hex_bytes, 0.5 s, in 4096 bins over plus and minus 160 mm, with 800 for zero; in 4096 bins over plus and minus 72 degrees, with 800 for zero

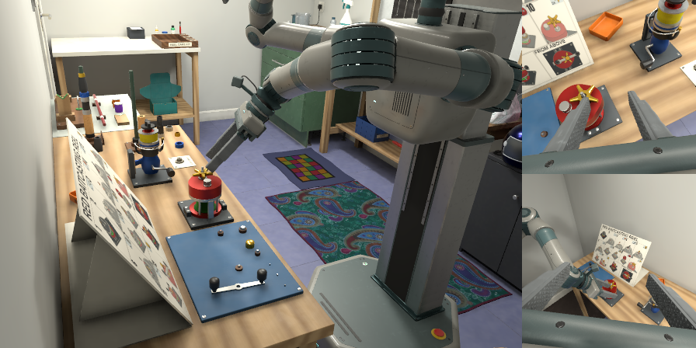R -32 78 1239, -28 42 -86, -90 20 39, 128. L -104 460 990, -64 77 -7, -11 0 99, 64. Base. Camera 575, 2 45 89, 100 -5 0

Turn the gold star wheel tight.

80080080080080080000088A70786F800800800801800800800
